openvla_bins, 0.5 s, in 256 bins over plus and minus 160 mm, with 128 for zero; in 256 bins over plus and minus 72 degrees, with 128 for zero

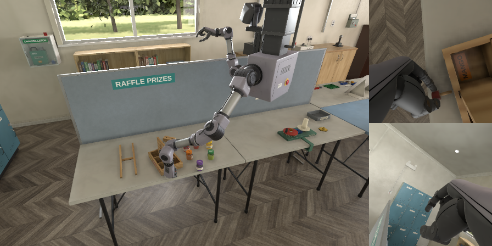R 114 -670 1656, -76 62 18, -64 -70 -32, 15, tips 15 25 124, 22 68 126, 5 43 74, -11 40 66, -27 38 59. L -67 330 1410, 49 28 82, 41 -91 7, 5, tips 16 -32 124, 22 -59 125, 5 -44 66, -12 -41 59, -28 -39 53. Base. Camera 1789, -2 -86 -50

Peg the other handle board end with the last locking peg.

128 128 128 128 128 128 42 128 128 128 128 128 128 128 128 128 128 128 128 128 128 128 126 126 131 128 128 128 0 128 128 128 128 128 128 128 128 128 128 128 128 128 128 128 128 128 128
